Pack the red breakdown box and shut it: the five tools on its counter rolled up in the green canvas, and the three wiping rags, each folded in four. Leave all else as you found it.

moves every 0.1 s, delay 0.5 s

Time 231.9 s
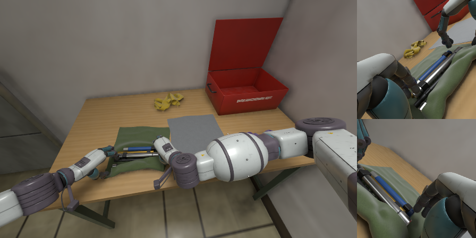C546 R478652336483593533457463582054t521522653i529596654m506597654e613594316 L423651322513593533463536414055t521480653i530404655m506404655e333570203 E488545

R505502479e504501498 L500502486499503500500t502509500
R505502479499498499500 L500503485499503500500
R505503479498498499500t500493500 L500503485499503500500
R505502479498498499500 L500502485499503501500
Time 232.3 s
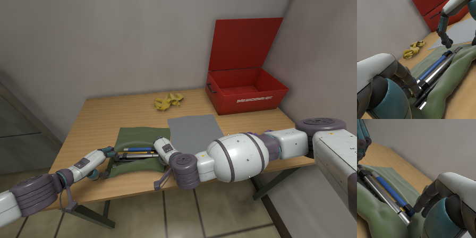C546 R479652335484593532456464582056t521520653i529596654m506597654e613594316 L423651321514593533462536415054t521479653i530404655m506404655e333569202 E488545

R505502481 L500502487499503501500t500508500
R504502485 L500502489499502500500
R502502491500499500500 L500502494
R501502496 Lt500505501
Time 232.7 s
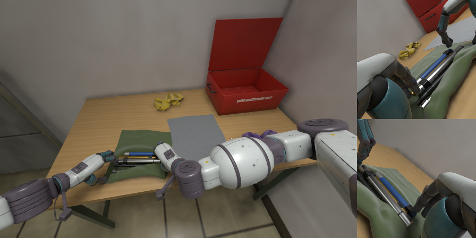C546 R481652327484594530454466582056t521520653i529596654m506597654e615594315 L424651315515594531459534416056t522480653i530404655m506404655e332566199 E488545

hold
Lt500504501
hold
R500500499t499492500e499497503 L499501499t500504500
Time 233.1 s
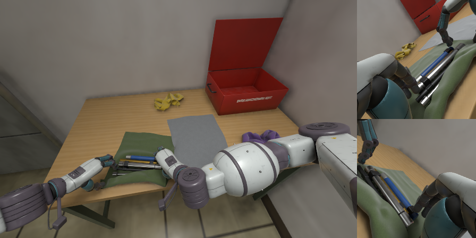C546 R482652320483594529452467581056t522520653i529596654m506597654e616596312 L424651310515595529456533417058t522482653i530404655m506404655e332563197 E488545

R500496499 L499497500t500503500
R500490500 L500491500
R500482502t499497500 L500483501
R499478506t500504500 L500479505t500497500
R498479518500502500500t500506500e498485509 L501481521500498500500
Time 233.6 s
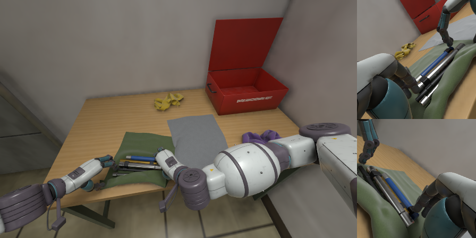C546 R482652320483594529452467581056t522520653i529596654m506597654e617597312 L424651310515595529455532417057t521482654i530404655m506404655e332563196 E488545

R498485529500503500500e498483510 L502486537500495500500t500496500
R498490536500504500500t500503500 L502491547500494500500
R499494536499504500500 L502494548500494500500e503519536
R500495534500504500500 L502494548500494500500e505518538
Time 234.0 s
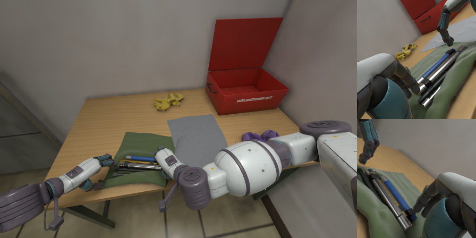C546 R482649319483594529452467581063t521513653i529596654m506597654e617595313 L424647310515595529456533417060t521484654i530404655m506404655e331561195 E488545

R500496533500504500500t500501500 L503495547501494500500e507519539
R499497533500504500500 L503498547501494500500e508520538
R498499535500504500500 L503500547501494501500
R498500536501505500500e494496505 L504500548501494501500
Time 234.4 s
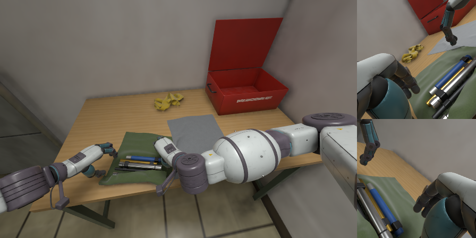C546 R482642329484594529455467583058t521518653i529596654m506597654e616589317 L424641322514595529460532414056t522481654i530404655m506404655e332565203 E488545

R498503535501505500500e492498505 L505503547501495500500
R498504534501506501500e491499505 L505504547501495500500
R498507533501506501500e491502505 L505507546501495500500
R498508533501506501500e490503505 L506509546502496500500
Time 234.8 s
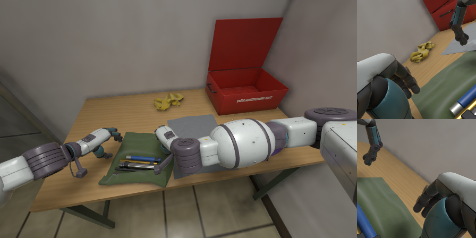C546 R482640343486595529459468585057t521519653i529596654m506597654e615585319 L425639341512595530467532411056t521481654i530404655m506404655e334572219 E488545

R498512531501505500500e490506504 L505513543502496500500
R498515524501504500500e491507502 L505516533
R498517515 L505518521
R499514507 L503516509501499501500
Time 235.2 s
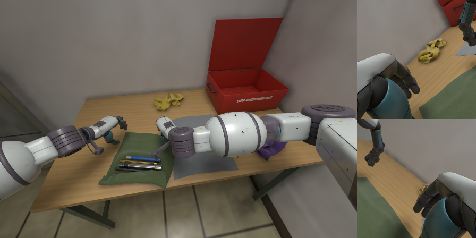C546 R481642357488594531465467588057t521520653i529596654m506597654e613584321 L427640360510595531473532409056t521481654i530404655m506404655e339579234 E488545

R500510502 L501511502
hold
L500502500
hold
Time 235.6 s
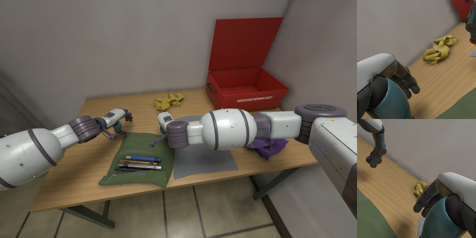C546 R480646369490594532472466590057t521520653i529596654m506597654e609586322 L429645376509594533478534408056t521480654i530404655m506404655e346586247 E488545

hold
R500502500 L500502500
R500504500 L500504499
R499506500 L500506500
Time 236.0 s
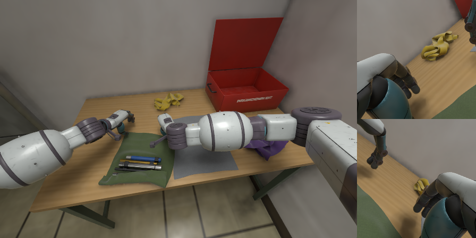C546 R480650371491594533473466590057t521520653i529596654m506597654e608588322 L430649379507594533479534408056t521480654i530404655m506404655e349589249 E488545

R498507502 L498506501
R491505507 L490505503500499500500
R484502513500499500500e485500508 L481505506
R479502517e481499510 L476505509500498500500
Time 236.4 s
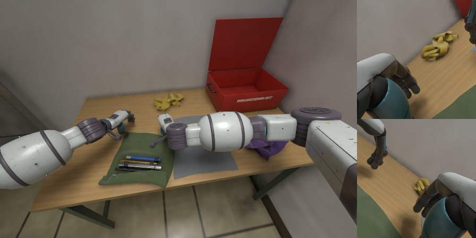C546 R480650371490594533473466590057t521520653i529596654m506597654e608588322 L430650379507594533479534408056t521480654i530404655m506404655e349590249 E488545

R479502519501498500500e482499509 L474505510500498500500t498502500
R480502518t501499500e482500508 L475504509501498500500t496503500
R481502519t502499500 L475504510501497500500t495503499
R481502521500499500500 L477504511t494503499
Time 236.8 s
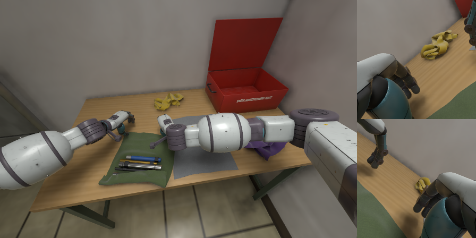C546 R479652372490594533473466590056t521520653i529596654m506597654e606590323 L429651380507594533479534408054t522479654i530404655m506404655e348590249 E488545

R480502523500498500500 L477505513501498501500
R481502524501498500500e483498507 L478505515501498501500t494501500
R481502524501498501500e483497507 L479505516501498501500t494501500
R483502526501498501500e483497507 L480504517501498501500t494501500
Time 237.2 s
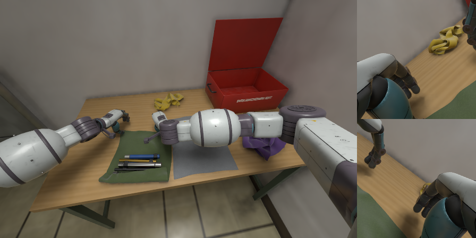C546 R471652379490594533471466589056t520520653i529596654m506597654e599589326 L420651383507594533482534408054t525479653i530404655m506404655e347588248 E488545

R484502527 L480505518501497501500t494500500
R486502528501499500500 L483505519
R488502528 L485505520501498500500t495499500e505498512
R491502528 L487505521501498500500
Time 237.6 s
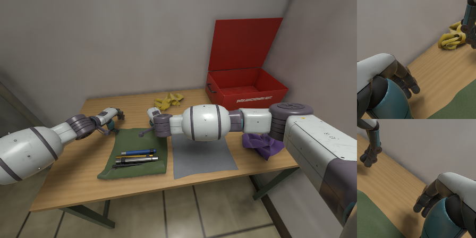C546 R463652387490594532468466589056t521520653i529596654m506597654e591589330 L412651387506594533485534407057t523481653i530404655m506404655e347587249 E488545

R493502528e487496504 L488505522501498501500
R493502527t498500500e487496505 L490505523t496498501
R494502527 L491505523501499501500
R495502523t498501500 L493505520501499500500t497497500
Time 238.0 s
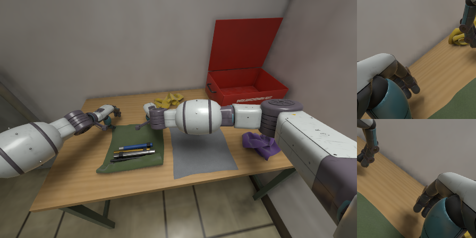C546 R457652397489594532467466588057t523519653i529596654m506597654e584588333 L406651394505594533488534407057t521482653i530404655m506404655e348586252 E488545

R497502519 L494505516
Rt498502500 L496506510501499501500t498498499
R500502505 L498505505t499499500
Rt497502500 Lt499499500
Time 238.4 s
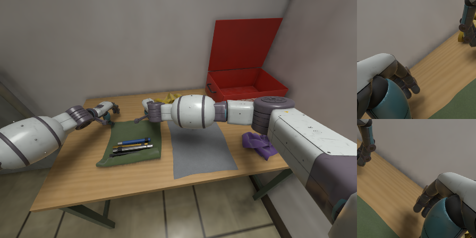C546 R453653407489594532467466588058t523519653i529596654m506597654e578586335 L402651402504594533490534406058t520482653i530404655m506404655e350584258 E488545

Lt500499500
hold
R500500501500500500500 L498502501t500499500
R500495501 L498498501t500499500
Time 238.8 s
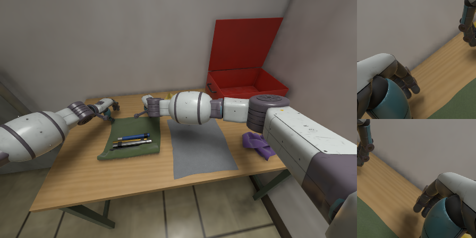C546 R452652414488594532467466588057t522519653i529596654m506597654e575585335 L401651408504594533491533406055t519480653i530404655m506404655e353584262 E488545

R499488501499499499500m500501500 L498491501500500500500t501501500i500499500m500499500
R498481499498499499500t501499500e500484505 L498483501498500500500
R497478490495501498500t501497500i500502500m500502500e499481506 L497477493495501500500t501503500i500498500m500498500
R494477477492503497500e497481506 L493476481492501501500
R492481465490504497500t501496500i500503500m500502500e495485506 L490480469490502501500i500498500m500498500
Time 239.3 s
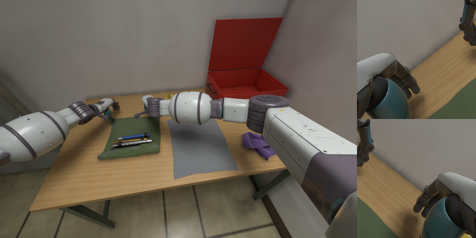C546 R452652414488594532467466588056t521520653i529596654m506597654e575586335 L401651408503594533491533406055t520480653i530404655m506404655e353584262 E488545

R491484459490504496500m500502500e493488505 L488484462490502501500m500499500
R492491455490504496500t501497500i500503500m500503500e492493503 L489489458490503500500t500502500i500498500m500499500
R492493454490504497500e491496502 L492492457491503500500
R493496455491504497500t500497500i500503500m500502500e491498502 L494494458492503500500m500499500
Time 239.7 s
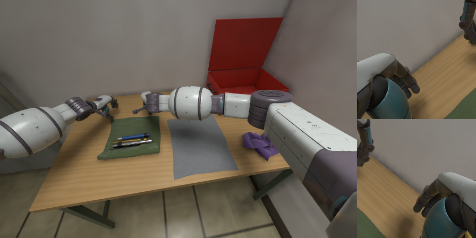C546 R452646413489595530466469589057t520520653i529597654m506598654e575581336 L400645407503595531491531405057t521481653i530403655m506402655e352580262 E488545

R494498455491504497500t500498500e490500502 L497497459494503501500i500499500
R494500457492504497500t500498500m500502500e490502501 L499500461495504501500t501501500i500499500m500499500
R494500459493503498500e490503500 L501500463495504500500m500499500
R494502460494503498500t500498500i500502500m500502500e490504500 L502501464495503500500t500501500i500499500m500499500
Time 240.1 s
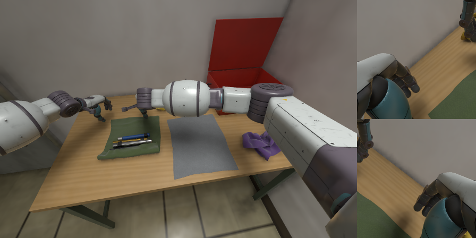C546 R449640397495598517470482594064t521516653i529600654m506600654e573576338 L396639393502598519488519402061t521483653i530401655m506401655e345570254 E488545

R495503460494502498500e491505500 L502501464496503500500t500501500m500499500
R495505460494502498500t500498500m500502500e490507499 L503502465497503500500t500501500i500499500m500499500
R496505460495502499500e491509498 L503501465497503500500
R495506460495502499500t500498500i500502500e490508498 L504502465497503500500t500501500i500499500m500499500
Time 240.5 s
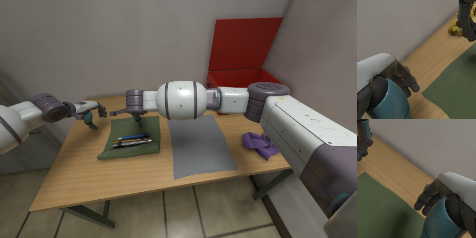C546 R446638379498600506475493597069t521513653i530603654m506602654e570576339 L394637376501599511483511402064t521484653i530400655m506400655e339565243 E488545

R496509460496502499500t500499500e490510498 L505503465498503500500
R497508465497502499500t500499500m500501500e490509498 L504503469499503500500
R498507471497501499500 L503503474
R498504482 L502501483499502499500
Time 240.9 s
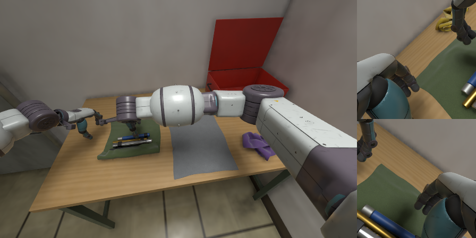C546 R445640363501600499478501598072t521512653i530604654m506604654e567578338 L394637362501600506479506402065t521485653i530399655m506399655e335562233 E488545

R499503491
R500502498
L500501501
hold
